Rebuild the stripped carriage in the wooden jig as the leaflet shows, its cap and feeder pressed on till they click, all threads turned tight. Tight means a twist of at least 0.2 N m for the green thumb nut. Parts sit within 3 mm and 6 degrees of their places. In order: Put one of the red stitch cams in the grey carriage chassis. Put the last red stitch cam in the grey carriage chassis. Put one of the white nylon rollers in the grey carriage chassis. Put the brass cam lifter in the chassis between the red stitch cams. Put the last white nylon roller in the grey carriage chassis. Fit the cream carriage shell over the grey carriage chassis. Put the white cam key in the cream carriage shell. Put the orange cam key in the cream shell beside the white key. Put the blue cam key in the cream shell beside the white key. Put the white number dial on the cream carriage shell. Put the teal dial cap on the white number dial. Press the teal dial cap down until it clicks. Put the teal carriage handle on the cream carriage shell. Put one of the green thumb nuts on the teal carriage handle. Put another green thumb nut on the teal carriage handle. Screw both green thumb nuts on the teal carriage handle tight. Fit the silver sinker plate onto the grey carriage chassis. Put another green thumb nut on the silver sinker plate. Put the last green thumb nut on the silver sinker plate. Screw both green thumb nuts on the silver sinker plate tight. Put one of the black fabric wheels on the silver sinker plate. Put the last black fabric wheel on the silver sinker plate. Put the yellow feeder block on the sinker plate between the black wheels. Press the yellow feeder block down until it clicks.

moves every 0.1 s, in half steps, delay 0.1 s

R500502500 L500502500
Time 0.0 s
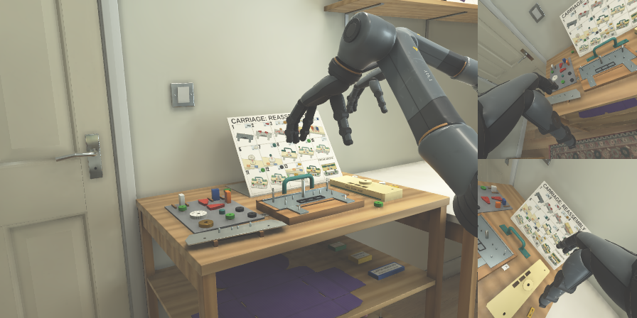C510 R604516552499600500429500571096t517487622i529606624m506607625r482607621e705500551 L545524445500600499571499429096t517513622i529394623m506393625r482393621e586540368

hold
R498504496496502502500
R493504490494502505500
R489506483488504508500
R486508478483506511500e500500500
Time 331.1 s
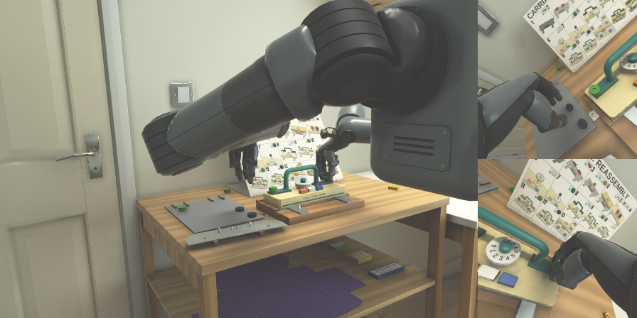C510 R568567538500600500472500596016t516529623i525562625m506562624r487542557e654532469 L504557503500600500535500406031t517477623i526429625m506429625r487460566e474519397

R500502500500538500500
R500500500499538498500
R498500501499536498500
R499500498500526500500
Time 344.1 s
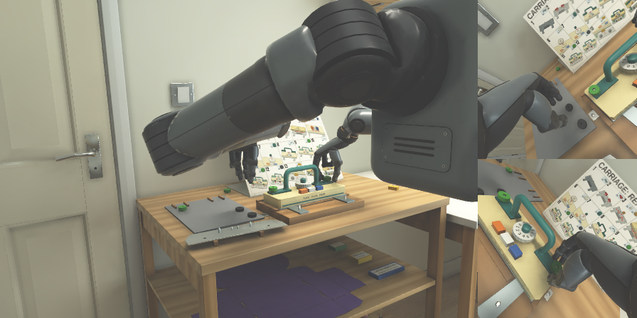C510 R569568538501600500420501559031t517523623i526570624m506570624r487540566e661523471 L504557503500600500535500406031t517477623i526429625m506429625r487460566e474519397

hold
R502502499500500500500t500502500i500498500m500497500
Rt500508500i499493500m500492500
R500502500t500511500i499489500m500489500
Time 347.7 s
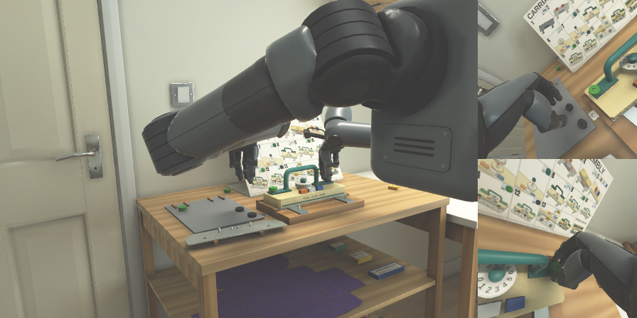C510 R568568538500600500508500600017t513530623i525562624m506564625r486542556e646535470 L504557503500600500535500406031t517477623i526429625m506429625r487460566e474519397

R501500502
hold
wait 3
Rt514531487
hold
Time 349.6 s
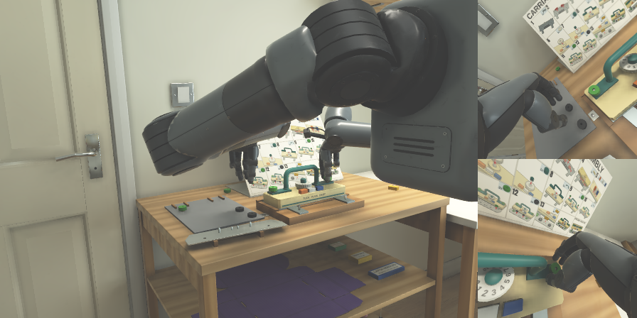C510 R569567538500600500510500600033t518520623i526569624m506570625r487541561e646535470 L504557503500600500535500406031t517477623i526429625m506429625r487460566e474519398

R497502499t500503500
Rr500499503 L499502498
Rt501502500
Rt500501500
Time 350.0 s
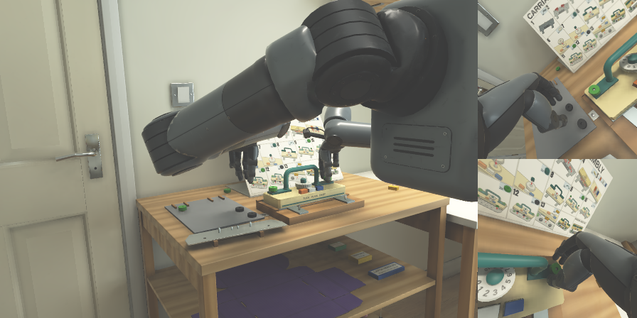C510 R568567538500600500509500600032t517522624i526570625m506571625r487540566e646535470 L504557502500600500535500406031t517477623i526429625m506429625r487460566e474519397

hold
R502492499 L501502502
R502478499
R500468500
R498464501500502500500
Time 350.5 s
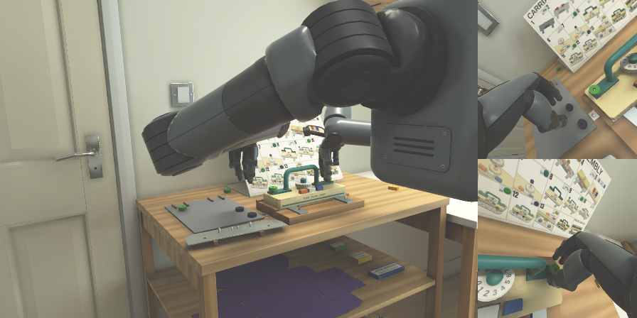C510 R568565538500600500509500600032t517523624i526570625m506571625r487540566e646534470 L504557503500600500535500406031t517477623i526429625m506429625r487460566e474519398

R498472501
R500488500
hold
hold
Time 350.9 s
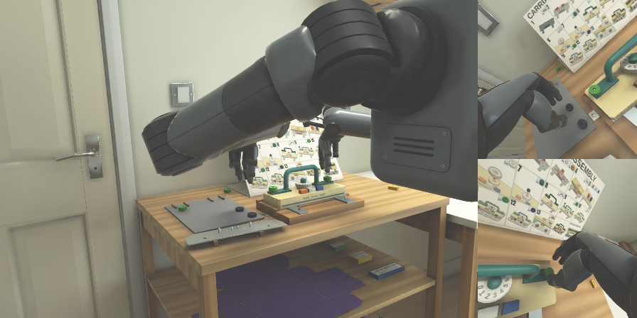C510 R568559538500600500510500599032t517523624i526570625m506571625r487540566e645533472 L504557503500600500535500406031t517477623i526429625m506429625r487460566e474519397

hold
R497502499 L496502497
R493502499 L496502496 B500500497
R490502498500498500500 L494502496500498500500 B500500494
R492502497 L494502496 B500500489
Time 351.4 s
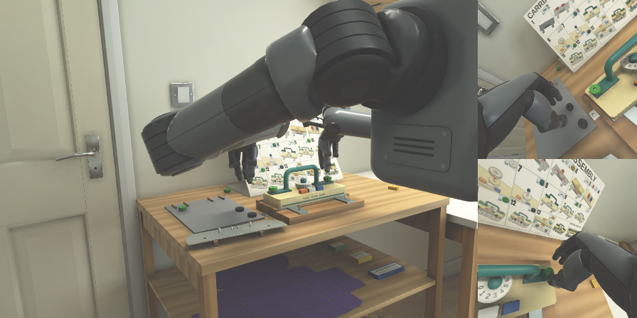C510 R568559538500600500510500599032t517523624i526570625m506571625r487540566e644533472 L504557502500600500535500406031t517477623i526429625m506429625r487460566e474519397

R490502498500498500500 L490502494500498500500 B500500486
R484502499500496500500 L487502491500496500500 B500500484
R474502497500496500500 L479502486500496500500 B500500483
R464502496500494500500 L473502482500494500500 B500500481
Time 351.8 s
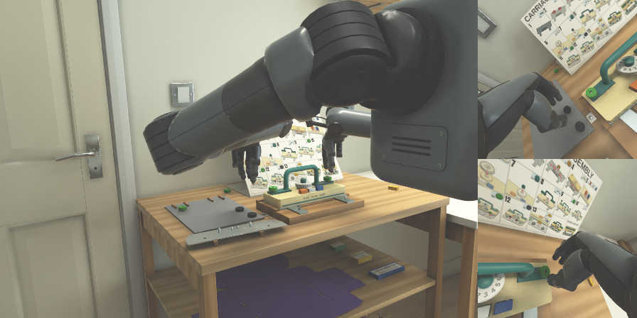C510 R572559539500600500512500599032t517523624i526570625m506571625r487540566e646533470 L506557504500600500533500406031t517477623i526429625m506429625r487460566e474519400

R459502494500494500500 L469502480500494500500 B500500480
R459502494500492500500 L467502479500492500500 B500500478
R457500495501492502500e474490511 L466502477500492500500 B500500477
R454502494501492502500e472490512 L463502476500492500500 B500500477
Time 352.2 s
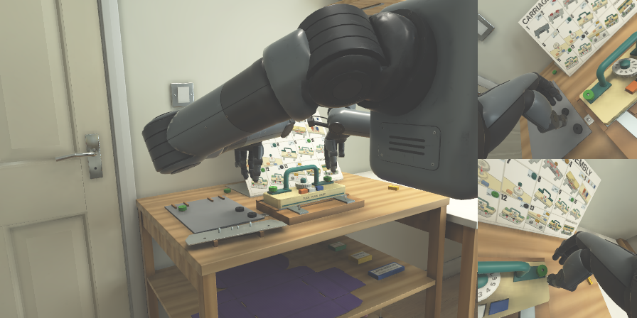C510 R573559539500600500513500599032t517523624i526570625m506571625r487540566e647532468 L508557505500600500532500405031t517477623i526429625m506429625r487460566e473519402

R450502494500492500500 L461502475500492500500 B500500477
R447502493500492500500 L458504474500492500500 B500500478
R447500493500492500500 L458502474500492500500 B500500479
R450502494500490500500 L458502474500490500500 B500500480
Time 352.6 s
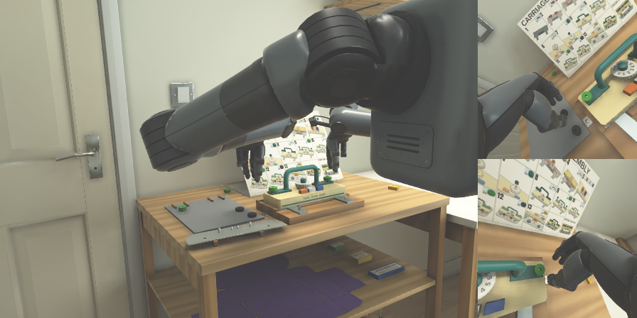C510 R574559539500600500514500599032t517523624i526570625m506571625r487540566e647531466 L509557506500600500531500405031t517477623i526429625m506429625r487460566e472519403

R453502495500490500500 L463502476497492499500e480482474 B500500482
R457502495501492502500 L467502479498492501500 B500500484
R459502494501494502500 L468502481500492500500 B500500487
R463502494500494500500 L470504481500494500500 B500500489
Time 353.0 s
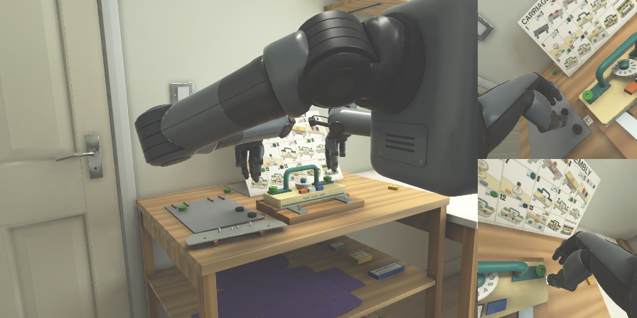C510 R573559539500600500513500599032t517523624i526570625m506571625r487540566e645531465 L508557505500600500532500405031t517477623i526429625m506429625r487460566e470516404

R469500496 L474502484500496500500 B500500493
R476502497500496500500 L479502486500496500500 B500500495
R479502497 L484502490500496500500
R486502498500498500500 L487502493
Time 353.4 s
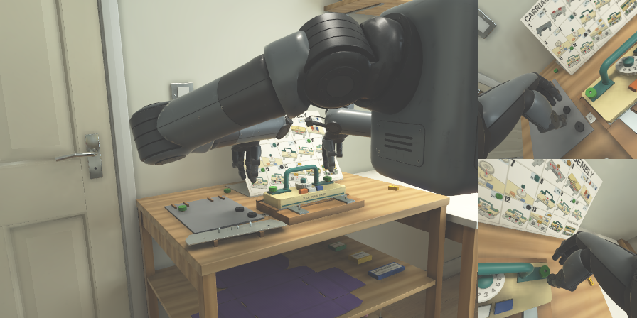C510 R571559539500600500512501599032t517523624i526570625m506571625r487540566e643530464 L506557504500600500533500406031t517477623i526429625m506429625r487460566e468515402

R488502499500498500500 L490502494500498500500
hold
R497502499 L499502498
R497502499 L499502498
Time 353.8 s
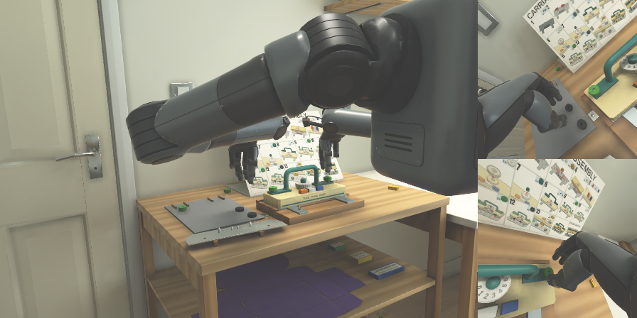C510 R568559538500600499511501599032t517523624i526570625m506571625r487540566e641530465 L504557503500600500535500406031t517477623i526429625m506429625r487460566e467515401

hold
R500502500
hold
hold
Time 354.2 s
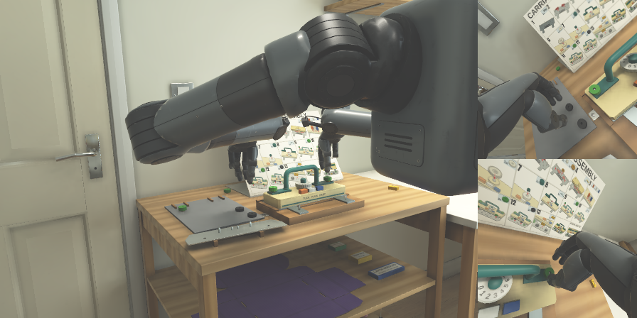C510 R568559538500600500510501599032t517523624i526570625m506571625r487540566e641530465 L504557502500600500535500406031t517477623i526429625m506429625r487460566e467515400

R522500509500484500500 L495512476t500504501i500496500m500496500
R544498516500468500500 L487524448500498500500t500510501i501491500m500491500
R555498519500462500500 L483534426t500515500i501486500m500486500
R555496519500462500500 L479538414500498500500t500514500i501487500m500487500
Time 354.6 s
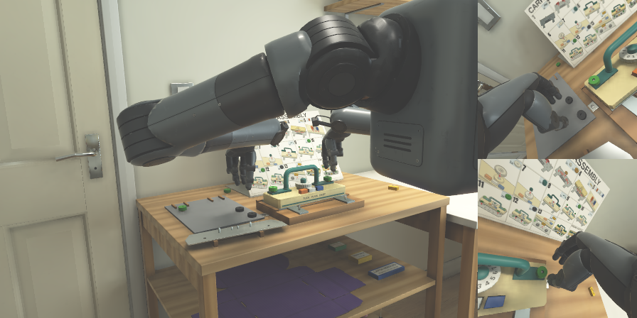C510 R572559540500600499499501600032t517523624i526570625m506571625r487540566e646530464 L502560497500600500535500406039t517481624i526425625m506425625r487460566e465514395

R553498520500462500500 L476542409502496499500
R553498520498462501500 L476542409m500496500
R553498520499462503500 L479538419500498500500
R554498522501462502500 L484532432498498501500e493454445
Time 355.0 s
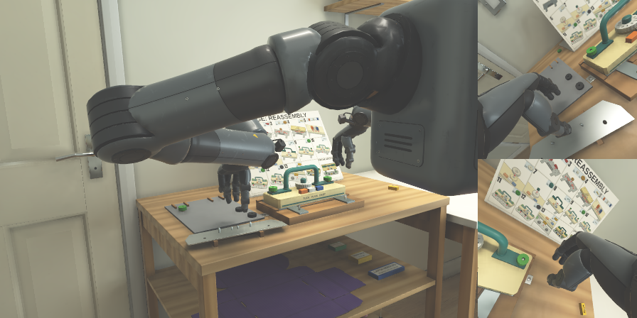C510 R584558545501600499470501595032t517523624i526570625m506571625r487540566e659528463 L497567478500600502537502407065t517494624i527412625m506412625r487460566e461509376

R554498522500464500500 L489530452498498501500e496466466
R554496522500464500500 L492530471e499482480
R553498520500462500500 L495520487
R554498522498462501500
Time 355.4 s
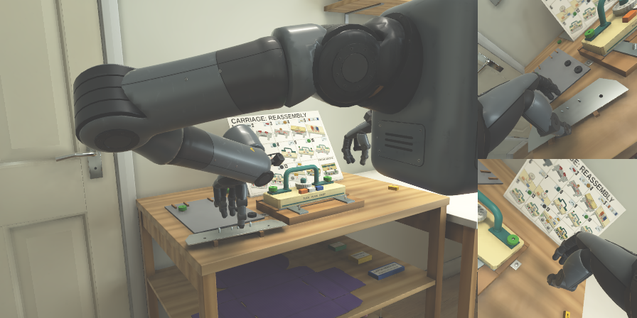C510 R595557549500600500445500583032t517523624i526570625m506571625r487540566e667524462 L495574467499600501538501408066t517495624i527412625m506412625r487460566e460504368

R554498522498462501500
R553496520500462500500
R553498520500462500500
R548498520500464500500
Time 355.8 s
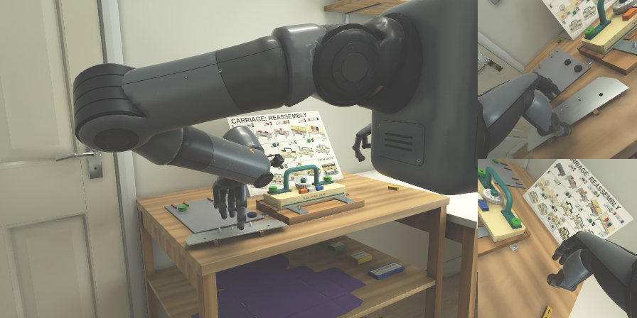C510 R608556554500600500421500562032t517523624i526570625m506571625r487540566e670519462 L494574467499600501538501408066t517495624i527412625m506412625r487460566e460503367

R530500511500478500500
hold
hold
hold
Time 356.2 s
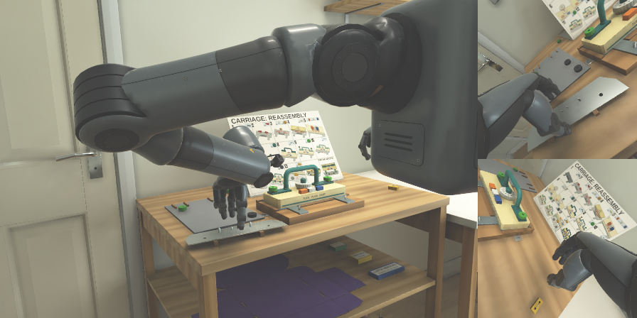C510 R614556556500600500414500550032t517523624i526570625m506571625r487540566e669516464 L494574467499600501538501408066t517495624i527412625m506412625r487460566e460504368

L501514502
L502524504
L501528502
L502526499499500503500
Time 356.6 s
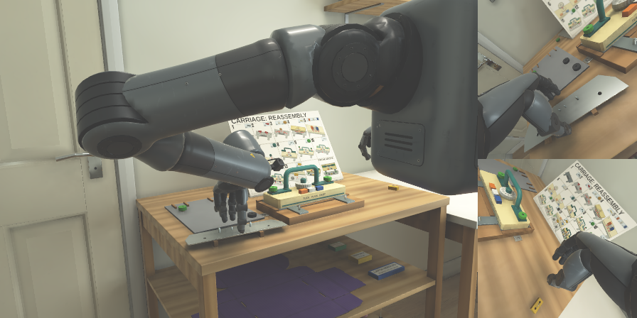C510 R614556556500600500414500551032t517523624i526570625m506571625r487540566e669516464 L495577467499600501538501408066t517495624i527412625m506412625r487460566e461506368

L502522499
L500516500
L500510500
hold
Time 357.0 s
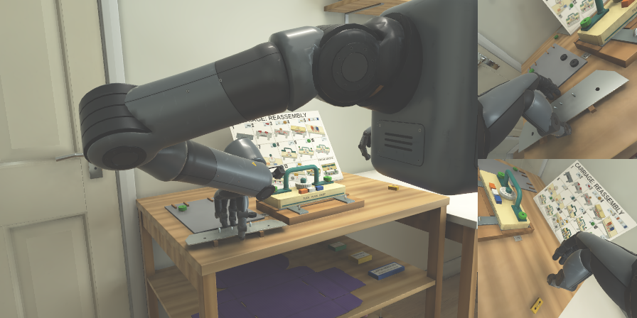C510 R613556556500600500414500551032t517523624i526570625m506571625r487540566e669516464 L495581467498600500538501408066t517495624i527412625m506412625r487460566e462509368

hold
L500502500
Lt500498500i500502500m500503500
Lt500495500i500504500m500505500
Lm500505500
Lt500496500i500504500m500505500
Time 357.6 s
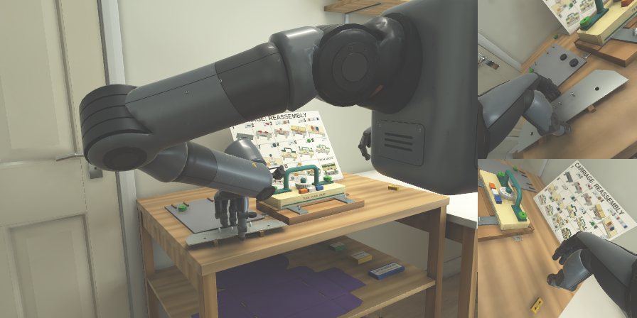C510 R613556556500600500414500551032t517523624i526570625m506571625r487540566e669516464 L495581467498600501538501408062t517493624i527414625m506414625r487460566e462510368

Lt500501500i500504500m500505500
Li500504500m500505500
Li500505500m500506500
Li500505500m500500499
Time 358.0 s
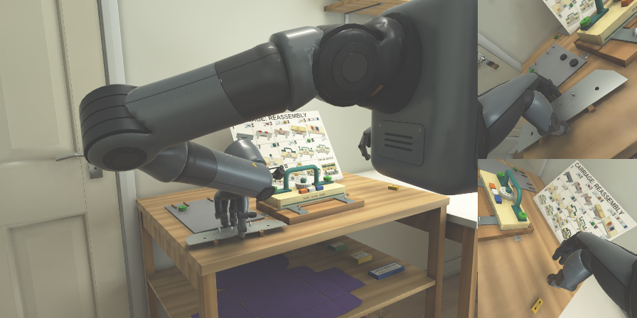C510 R613556556500600500414500551032t517523624i526570625m506571625r487540566e669516464 L495581467498600501538501408055t517492624i527420625m506421625r487460566e462510368

Li500505500
Li500501500m500501500
Lt500495500i500502500m500504500
Lt501491500i500503500m500505500r500500497
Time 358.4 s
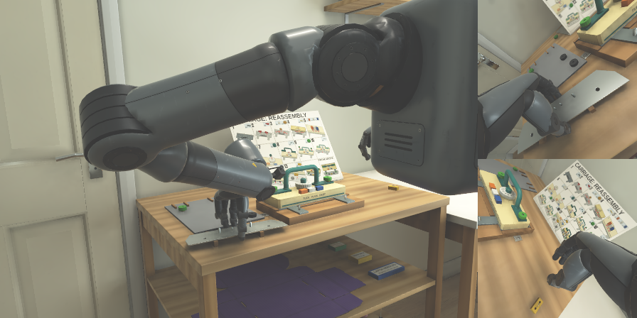C510 R614556556500600500414500551032t517523624i526570625m506571625r487540566e669516464 L495581467498600501538501408054t517493624i526423625m506422625r487460566e462510368

Li500503499
Li500504499m500504499r500500497
Lr500500497
Lt500492500r500500497
Lr500500497
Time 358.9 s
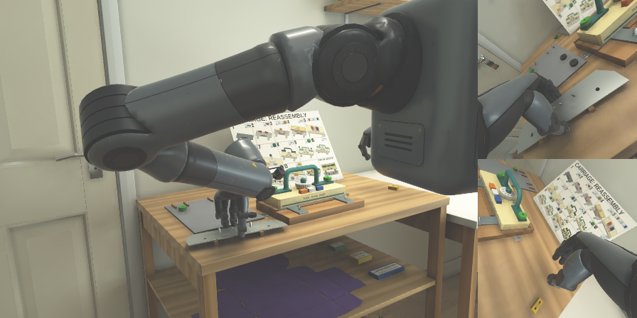C510 R613556556500600500414500551032t517523624i526570625m506571625r487540566e669516464 L495581467498600501538501408052t517492624i526423625m506423624r487460562e462510368

Lt500490499i500505499m500505499r500499497
Lt501484498i499508499m500508498
L500500500t501482498i499509499m500509498
L500488500t501481498i499510499m500510498r500499499
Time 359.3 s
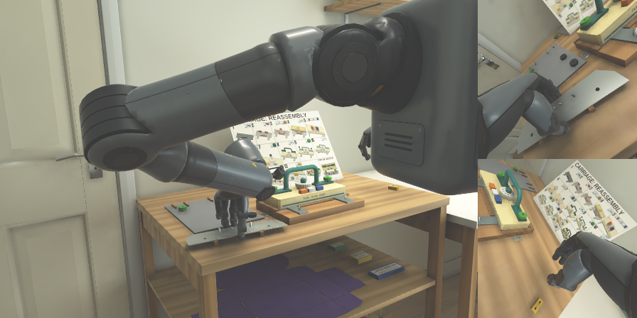C510 R614556556500600500414500551032t517523624i526570625m506571625r487540566e669516464 L495581467498600500538501408051t517491623i526423624m506423624r487459559e462510368

L500474500r500499499
L500462500r500499499
L500450500
L500430500
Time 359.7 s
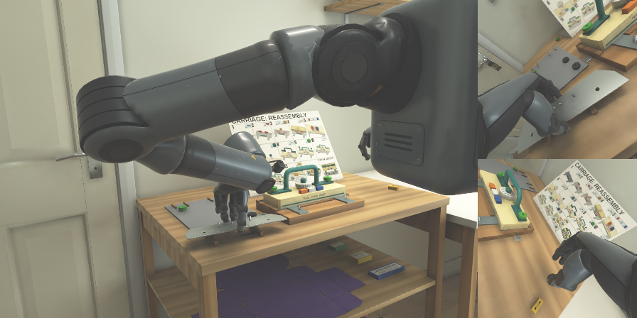C510 R613556556500600500414500551032t517523624i526570625m506571625r487540566e669516464 L495576467498600501538501408051t516491623i526424625m506424625r487458558e461506368

L500416500
L506412504500510500500e496406497
L515420508500522500500
L522442512500530500500
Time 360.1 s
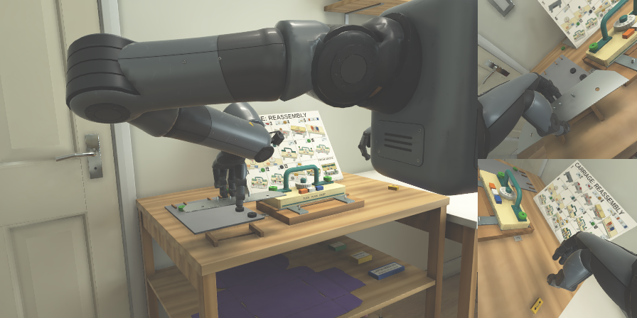C510 R613556556500600500414500551032t517523624i526570625m506571625r487540566e669516464 L495559467498600501535501406051t516491623i526424625m506424625r487458557e459492367

L525466514500534500500
L527484513500536500500
L525492514500538500500
L528498515502538499500
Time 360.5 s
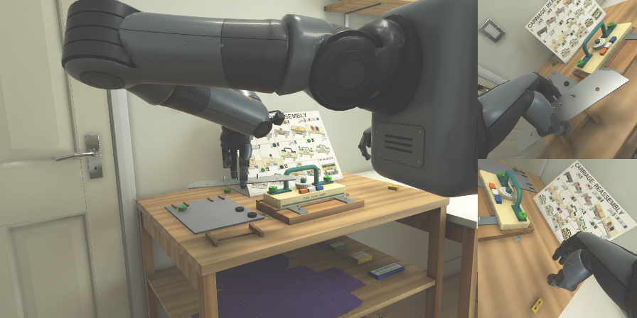C510 R614556556500600500414500551032t517523624i526570625m506571625r487540566e669516464 L500551470498600501515501401051t516491623i526424625m506424625r487458557e460484368

L528500515502536499500
L527500513500536500500
L527500513500536500500
L528502515500536500500
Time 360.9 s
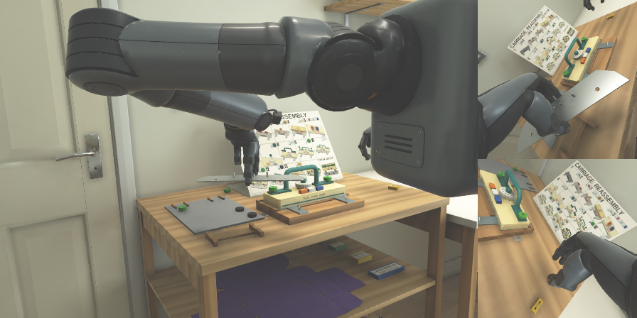C510 R613556556500600500414500551032t517523624i526570625m506571625r487540566e669516464 L507550473498600502483501401051t516491623i526424625m506424625r487458557e459487370

L528502515500538500500
L527502513500538500500
L529502512500536500500
L527502513500536500500
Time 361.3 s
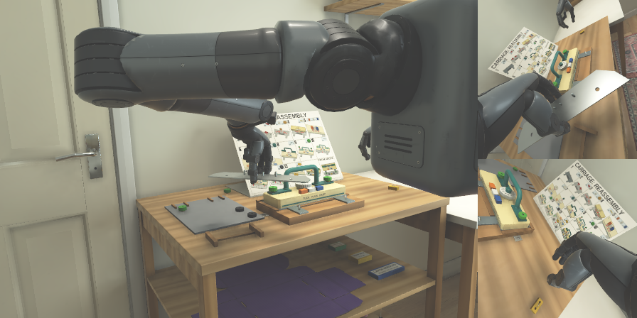C510 R613556556500600500414500551032t517523624i526570625m506571625r487540566e669516464 L512550476499600502456501410051t516491623i526424625m506424625r487458557e459491376

L527502513500538500500
L528502515500538500500
L528500515500536500500
L528500515500536500500
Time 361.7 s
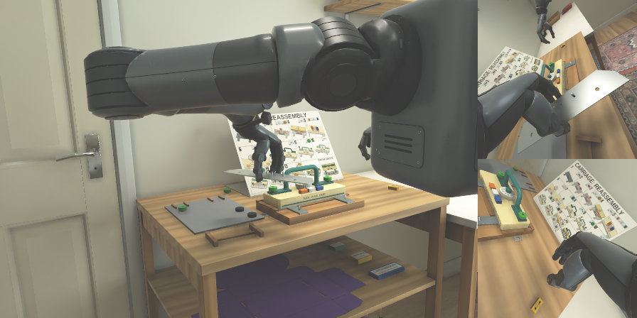C510 R613556556500600500414500551032t517523624i526570625m506571625r487540566e669516464 L518550478500600502435501424051t516491623i526424625m506424625r487458557e459496383

L527502513500536500500t502481498r500499499
L529502512500536500500
L529502512500538500500
L528502515500538500500
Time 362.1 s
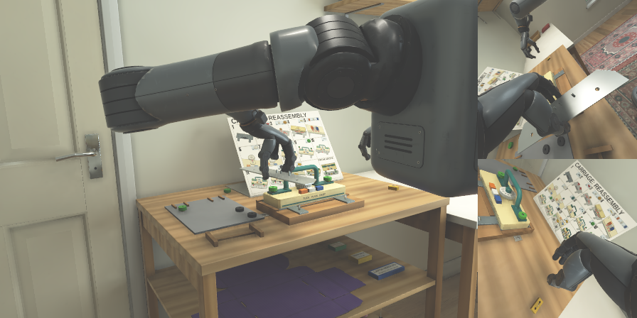C510 R614556556500600500414500551032t517523624i526570625m506571625r487540566e669516464 L524550482501600501417501444051t516491623i526424625m506424625r486457557e461502392

L528500515500536500500
L527500513500536500500
L527502513500536500500
L529502512500536500500e524504553
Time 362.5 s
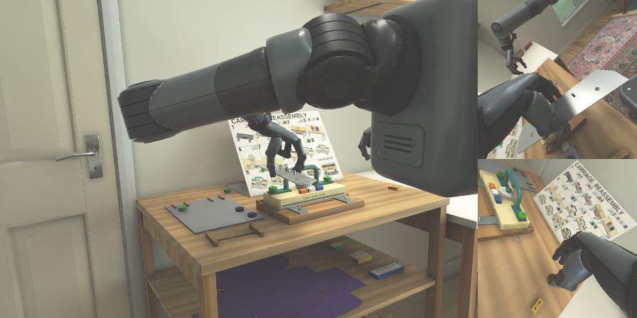C510 R613556556500600500414500551032t517523624i526570625m506571625r487540566e669516464 L530550485502600501404502473051t517491623i526424625m506424625r486457556e465507402

L529500512501536502500
L528500515501536502500
L527502513498538501500
L527502513498538501500
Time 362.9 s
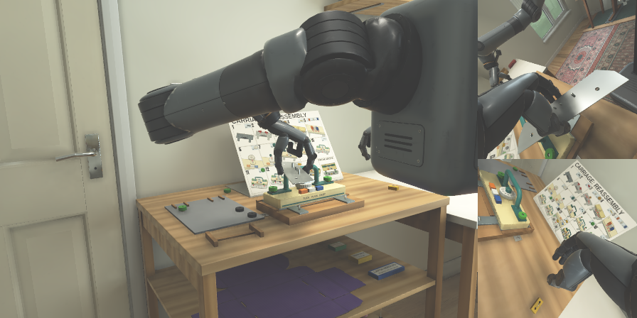C510 R614556556500600500414500551032t517523624i526570625m506571625r487540566e669516464 L536550488502600501400502501051t517491623i526424625m506424625r486457556e471508413

L529502512500536500500
L529500512500536500500
L527500513501536502500
L528500515501536502500
